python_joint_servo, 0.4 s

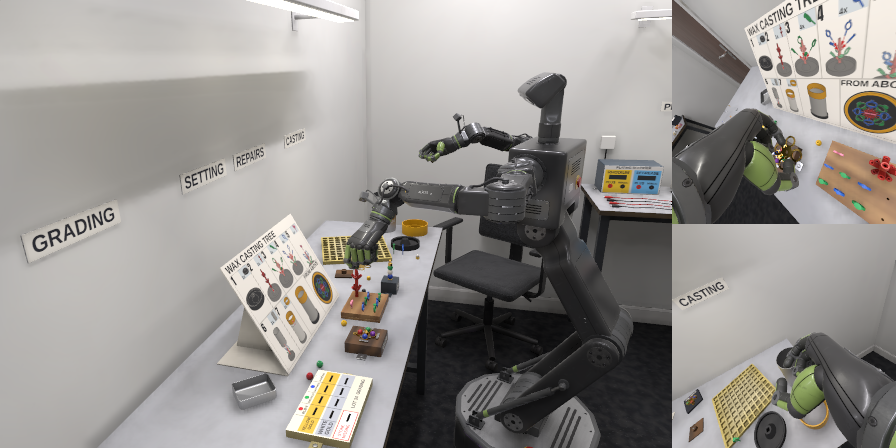R joints 79 56 -64 125 52 -60 114, 509 -96 319, 28 77 -57, 94 -35 -1, 8, tips 18 30 106, 18 64 107, 6 43 74, -10 40 66, -21 39 59. L joints 78 107 -80 107 56 -80 80, 304 642 170, -1 0 -100, -26 -97 0, 15, tips 18 -22 109, 18 -61 110, 7 -44 66, -10 -42 59, -21 -40 54. Torso joints 451. Base. Camera -376 1607 697, 59 -74 -32, -79 -61 -3
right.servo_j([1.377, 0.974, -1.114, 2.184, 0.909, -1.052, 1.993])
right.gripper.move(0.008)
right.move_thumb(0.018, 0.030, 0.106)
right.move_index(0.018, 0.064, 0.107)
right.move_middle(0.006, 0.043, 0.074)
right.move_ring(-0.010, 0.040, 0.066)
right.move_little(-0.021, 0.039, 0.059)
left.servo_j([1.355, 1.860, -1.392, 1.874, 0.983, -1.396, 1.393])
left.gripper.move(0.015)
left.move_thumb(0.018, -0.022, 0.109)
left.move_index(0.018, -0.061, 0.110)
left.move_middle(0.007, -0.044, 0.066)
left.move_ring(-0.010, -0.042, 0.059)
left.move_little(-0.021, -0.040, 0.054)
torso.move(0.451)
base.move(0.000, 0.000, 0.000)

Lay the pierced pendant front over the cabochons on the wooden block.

right.servo_j([1.368, 0.976, -1.118, 2.186, 0.898, -1.045, 1.996])
right.move_index(0.018, 0.063, 0.107)
left.servo_j([1.399, 2.045, -1.537, 1.753, 1.061, -1.090, 1.090])
left.gripper.move(0.000)
left.move_thumb(0.017, -0.026, 0.106)
left.move_index(0.019, -0.053, 0.106)
left.move_middle(0.007, -0.044, 0.067)
torso.move(0.455)
